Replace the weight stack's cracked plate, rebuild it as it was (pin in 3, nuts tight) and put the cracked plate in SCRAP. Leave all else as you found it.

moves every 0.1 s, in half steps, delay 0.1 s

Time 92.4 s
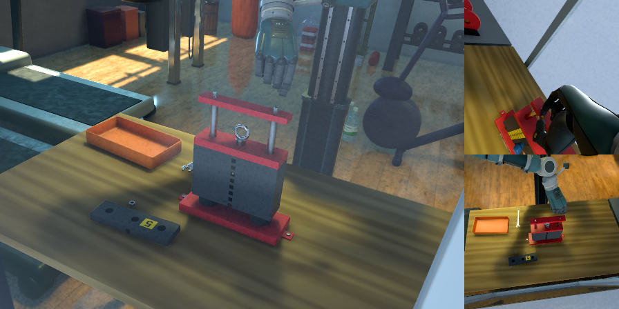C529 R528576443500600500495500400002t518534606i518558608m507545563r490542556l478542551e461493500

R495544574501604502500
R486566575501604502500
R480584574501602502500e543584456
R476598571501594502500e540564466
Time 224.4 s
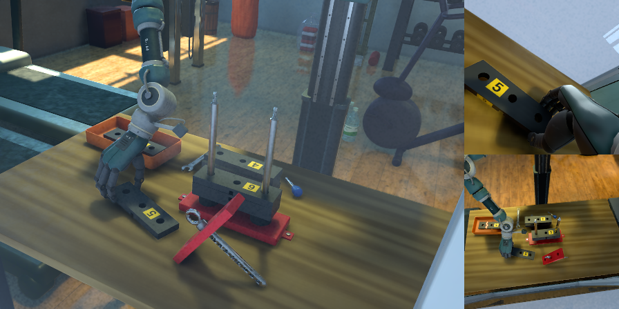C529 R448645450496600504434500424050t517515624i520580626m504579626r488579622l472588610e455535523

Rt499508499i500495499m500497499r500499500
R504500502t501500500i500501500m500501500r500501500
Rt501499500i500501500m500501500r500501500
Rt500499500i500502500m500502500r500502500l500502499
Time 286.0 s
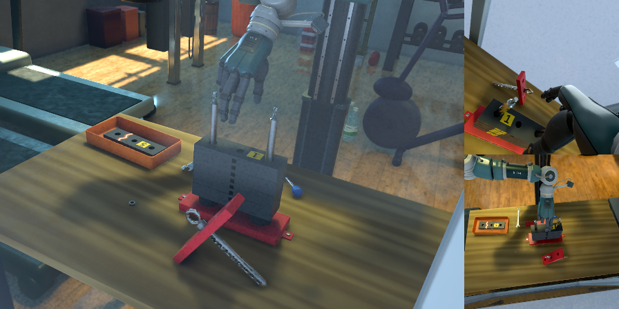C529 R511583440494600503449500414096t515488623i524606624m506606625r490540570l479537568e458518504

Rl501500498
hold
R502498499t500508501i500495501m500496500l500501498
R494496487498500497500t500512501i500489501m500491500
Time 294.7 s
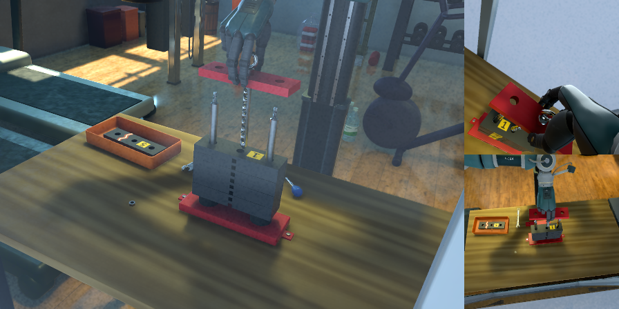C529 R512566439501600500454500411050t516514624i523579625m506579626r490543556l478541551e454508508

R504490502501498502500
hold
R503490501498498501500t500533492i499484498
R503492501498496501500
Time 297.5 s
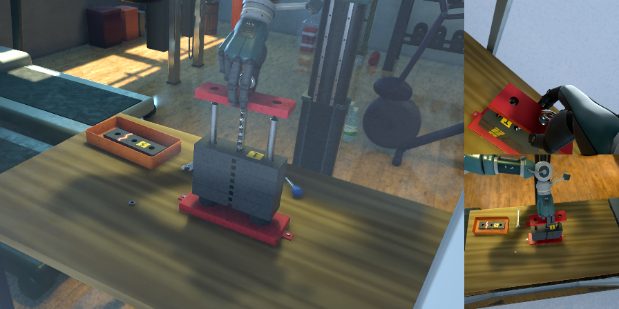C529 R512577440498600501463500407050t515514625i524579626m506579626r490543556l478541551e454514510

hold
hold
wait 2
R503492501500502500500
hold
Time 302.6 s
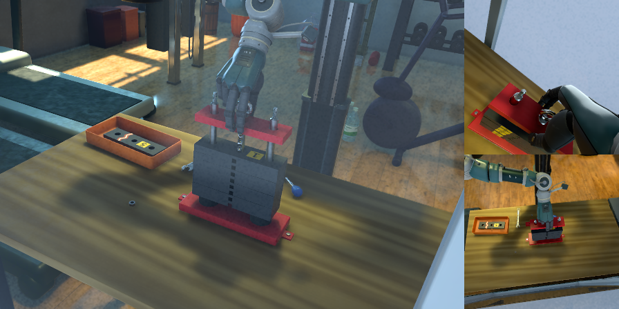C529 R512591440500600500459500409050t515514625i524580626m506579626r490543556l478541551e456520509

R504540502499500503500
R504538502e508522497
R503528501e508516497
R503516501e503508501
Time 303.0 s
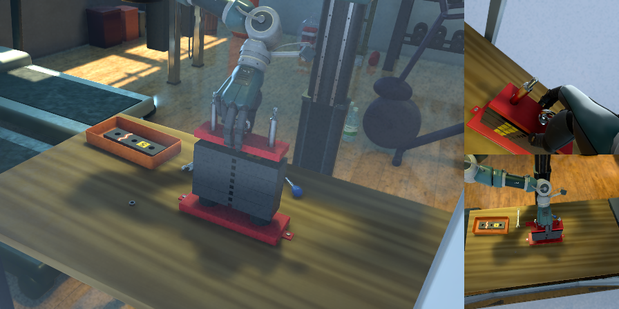C529 R512600440499600500459499409050t515514625i524580626m506579626r490543556l478541551e457526509

R504508502e502502499
R504500502e502500499
Re500498500
hold
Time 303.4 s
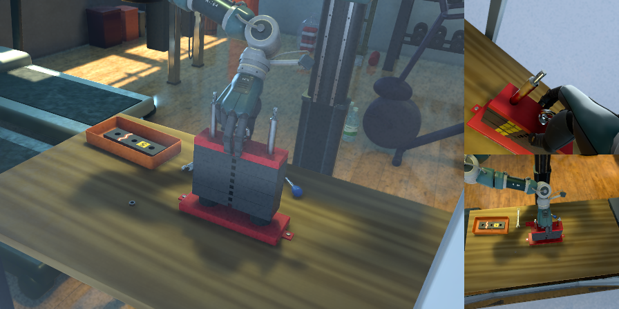C529 R512603440499600500459499409050t515514625i524580626m506579626r490543556l478541551e458528509

hold
R503498501t500525495i499488498m500487497
Rt500509499i500496500m500496499
Rt500499500i500501500m500501500
Rt500499500i500501500m500501500
Rt500499500i500502500m500502500
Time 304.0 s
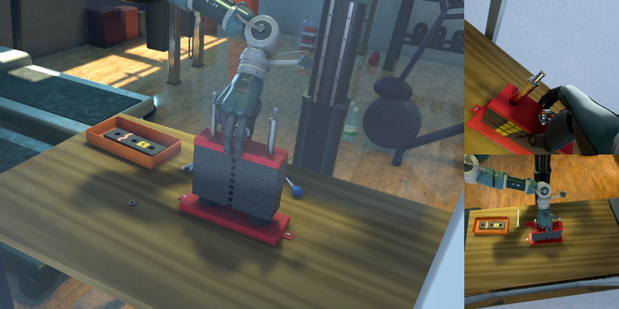C529 R512603440499600499459499409052t515513625i524581626m506580626r490543556l478541551e458528509

Rt500499500i500502500m500502500
Rt500494500i500505500m500505500r500499501l500499501
Rt500492500i500507500m500507500r500499502
Rt500495500i500504500m500504500r500499505l501498505
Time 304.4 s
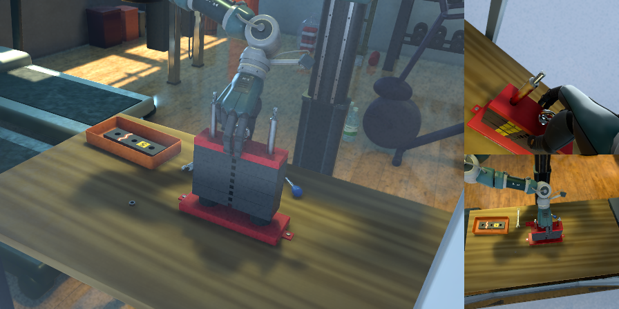C529 R512603440499600500459499409061t515509625i524585626m506585626r490542556l478541551e458528509

Rt500499499i500500499m500501499r500499504l501499504
Rr500499507
Rt500501500l500500502
R504496502r500499504
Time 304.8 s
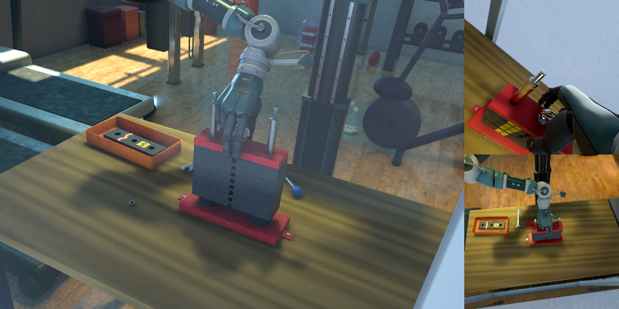C529 R512603440499600500459499409065t515506624i524586625m506587625r490541563l479540555e458528509

R504484502l500500502
R503466501
R503442501l500500502e489466502
R504424502e488456500
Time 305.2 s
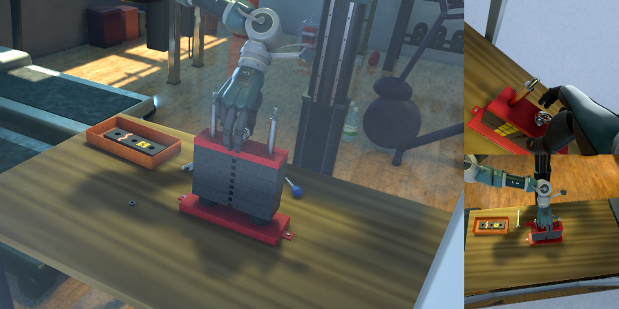C529 R512599440499600500459499409065t515506625i524586625m506587625r490540565l478539558e457526509

R506418501e486456504
R508422505l501500501e490462504
R511430510e492464503
R519446519e494474501
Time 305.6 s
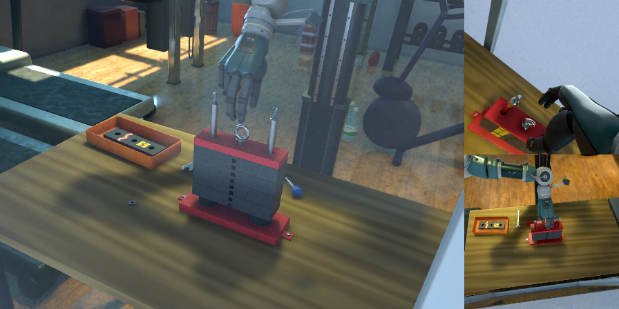C529 R513582440499600499459499409065t515506625i524586625m506587625r490540565l479539559e455518509

R529468531e499490498
R538492542500502500500e503504493
R546522554e510524489
R548550562e514542489
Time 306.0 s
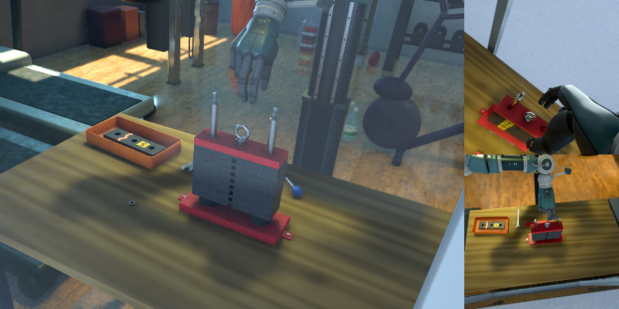C529 R518577447499600499458499409065t515506625i524586625m506587625r490540566l479539559e455515508

R548576565i500500501e518558491
R539594563502502499500e519566497
R529606557e519570507
R517612550e517572520
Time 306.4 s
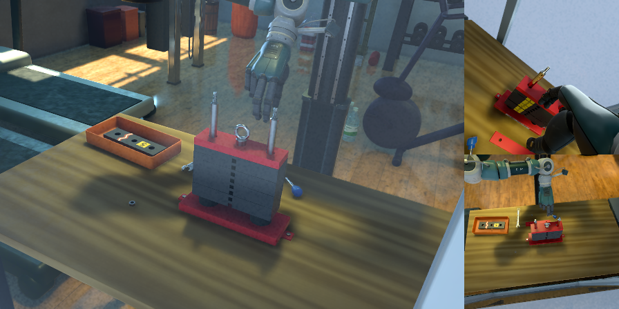C529 R527594461500600500458500409065t515506625i524587626m506587625r490540566l479539559e459526506

R504616545500502500500e513564528
R490618537e509554532
R477616527e503540536
R465608520e501530535
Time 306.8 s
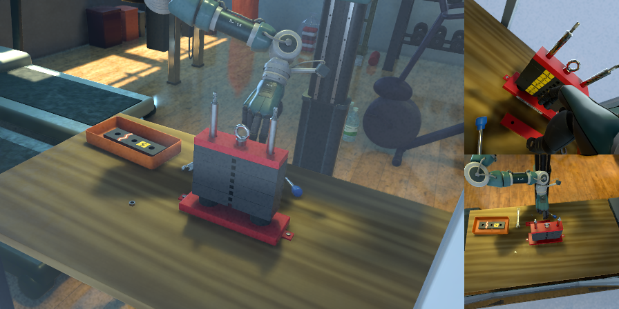C529 R527619469500600500457500410065t515506625i524586626m506587625r490540566l479539559e462540511

R458590512e498518530
R458572505
R467550500500502500500
R478532499
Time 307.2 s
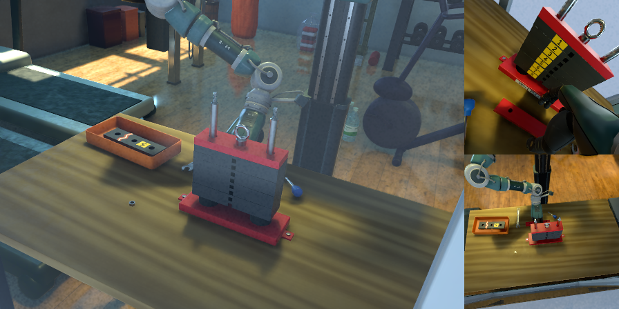C529 R518637471500600500457500410065t515506625i524586626m506587625r490540566l479539559e462545517

hold
R498502501
hold
hold
R505512504500498500500t500501500i500499500m500497501
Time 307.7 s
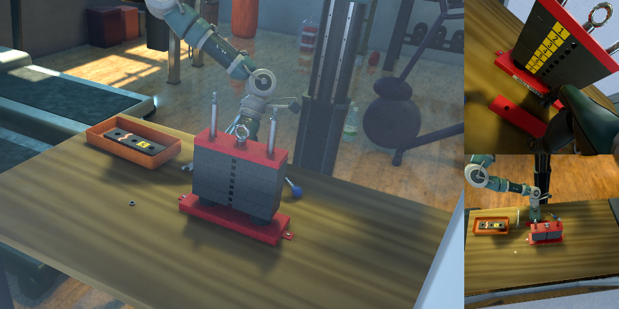C529 R516640471500600500456500410065t515506625i524586626m506587625r490540566l479539559e462546519

R507524507t500507500i500493500m500495501
R505530508501498502500t500510500i500491500m500495500e510512496
R503528505t500503500i500496500m500495500e510510494
R503516501t500503500i500497500m500495500
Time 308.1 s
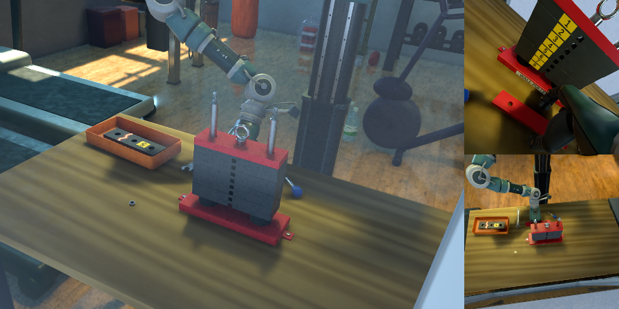C529 R516645473499600500457500409054t515512625i524580626m506583626r490540566l479539559e463548518

Ri500498500m500499500
R503500501t500509499i499494499m500497499r500501499l500500499
Rt500502500i500499500m500499500r500500501l500499500
Ri500501500
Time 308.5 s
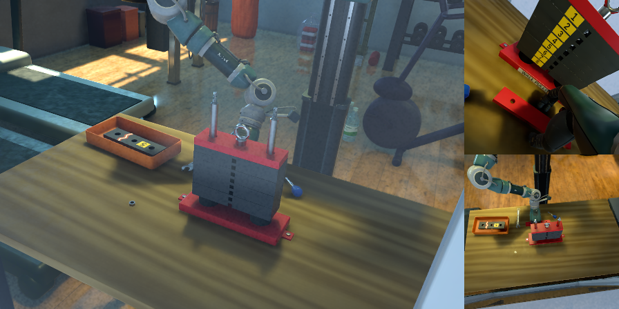C529 R516647473499600501458500409047t515516625i524576626m506579625r490540565l479539559e464549518

Rl500500501
Rt500505500i500494500m500495500
Ri500495500m500494500
Rt500506500i500494500m500494500
Rt500505500i500494500m500494500
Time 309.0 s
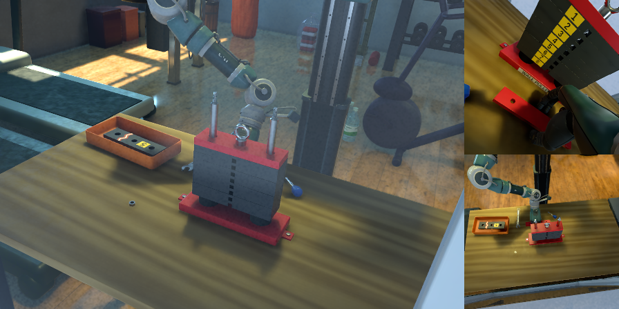C529 R516647473499600501458500409036t515521625i524572626m506573626r491540566l479539560e464549518

Rt500505500i500494500m500494500
Rt500505500i500499500m500494500
Rt500501499i500497499m500498499
Rt501512497i499492498m500494497r500501498l500500499
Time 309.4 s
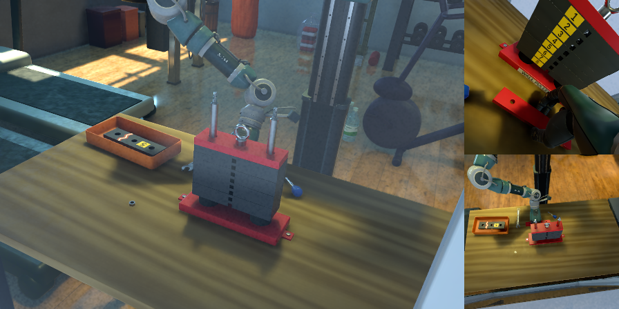C529 R516647472499600500458500409029t515525625i524569626m506569626r491540566l479539560e464549518

Rt502523493i498486496m500488495r500500497l500500497
Rt503531489i498482495m499484494
Ri498483495r500500497l501500497
Rt503531489r500500497l501501497
hold
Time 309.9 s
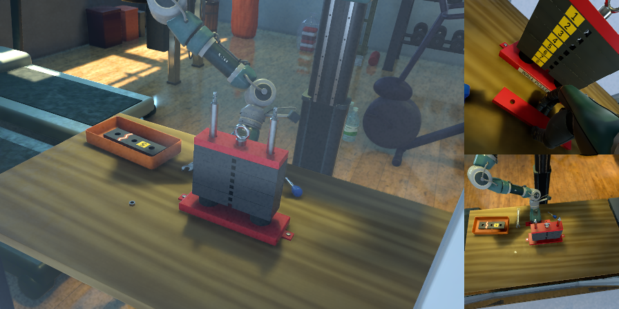C529 R516647473499600501458500409026t515526624i524567625m506567625r491540563l479539557e464549518

Rt503531488r499500497l500500498
Rl500500498
Rr500500497l500500498
hold
Rr500501498l500501498
hold
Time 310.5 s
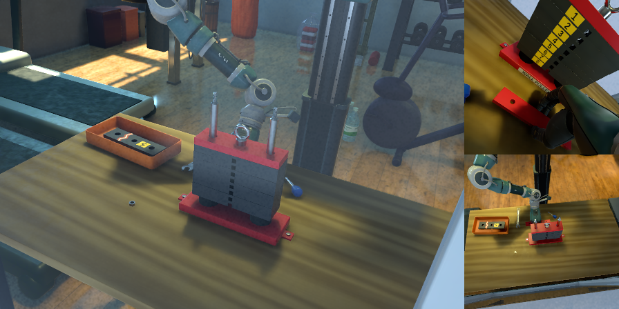C529 R516647473499600501458500409026t515526624i524567626m506567625r490540558l479540552e464549518

R499498498
Rr500501499l500501499
R502500499500500500500
hold
R503498501r499502499
hold
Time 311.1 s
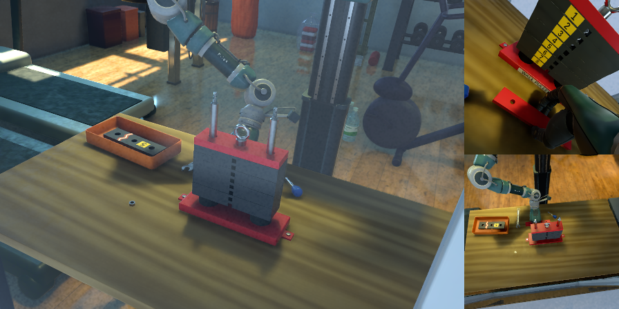C529 R516647472499600501458500409026t515526624i524567626m506567625r490541556l478542551e464549518

R503488501
R503476501
R506458501
R511442503e481472500
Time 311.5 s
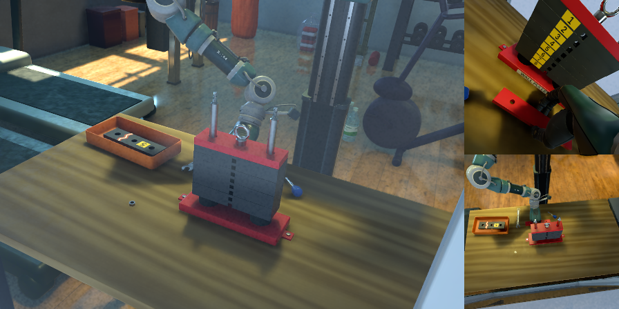C529 R516644472499600501458500409026t515527624i524568626m506568625r490543556l478542551e463548518

R517416501e481466496
R523400500e480460494
R522394491e482458490
R520394483e486456485
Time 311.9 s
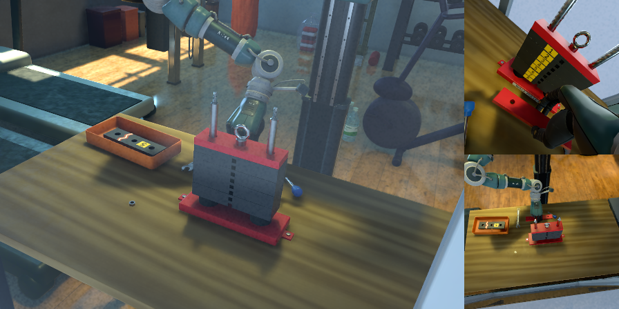C529 R520624472499600500458500409026t515527624i524568626m506568625r490543556l478542551e459540517

R515392474e487452482
R509394469e488448481
R504396465e488444481
R501398460e488440481
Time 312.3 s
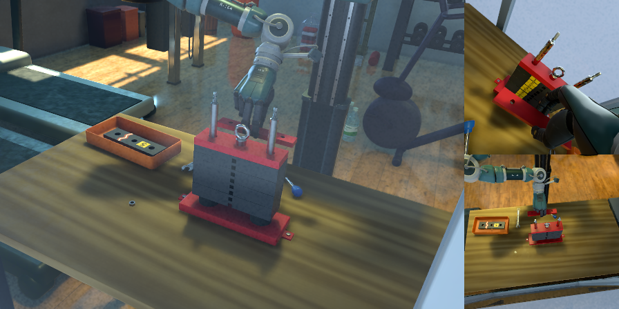C529 R521604466499600501457500410026t515527624i524568626m506568625r490543556l478542551e457532514

R497400454e489438483
R494402452e491436486
R488404451e491436494
R484406449e493440497
